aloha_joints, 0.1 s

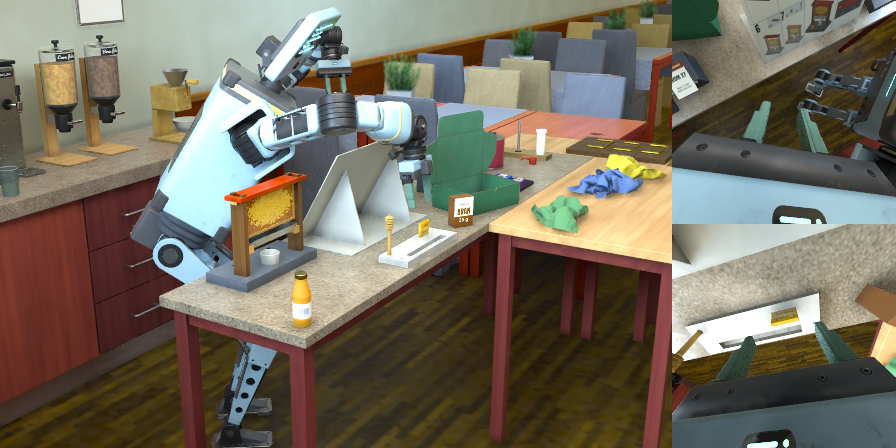R joints -25 132 52 104 99 -73 90, 544 -310 120, 12 -10 -99, 66 76 1, 82. L joints 150 60 -74 123 -51 90 -7, 364 189 340, 6 -41 -91, -99 -17 1, 38. Torso joints 318. Base. Camera 65 -2571 791, 10 95 -31, 99 -11 -1
[2.619, 1.055, -1.285, 2.139, -0.884, 1.568, -0.126, 0.35, -0.433, 2.305, 0.908, 1.813, 1.721, -1.270, 1.569, 0.75, 0.318, 0.000, 0.000, 0.000]

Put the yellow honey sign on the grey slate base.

[2.620, 1.054, -1.285, 2.139, -0.884, 1.568, -0.125, 0.35, -0.445, 2.318, 0.869, 1.874, 1.607, -1.214, 1.661, 0.75, 0.318, 0.000, 0.000, 0.000]
